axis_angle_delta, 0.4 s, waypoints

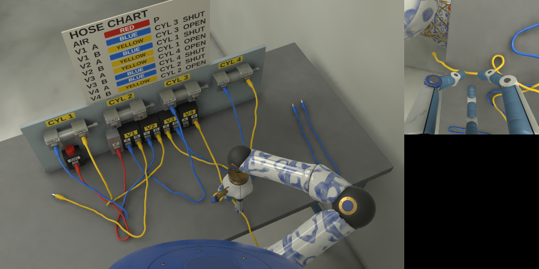R 332 -125 78, 0 0 -100, 96 -28 0, 27, tips 0 -22 146, 18 11 146, -19 11 147. Base. Camera -221 230 1387, 52 -23 -82, -42 -91 -1

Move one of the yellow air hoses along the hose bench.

position: 0.0 0.0 -0.4; rotation: -0.61 -0.50 0.61 0.2; gripper: 2.7; thumb: 0.0 0.0 0.0; index: 0.0 0.0 0.0; middle: 0.0 0.0 0.0
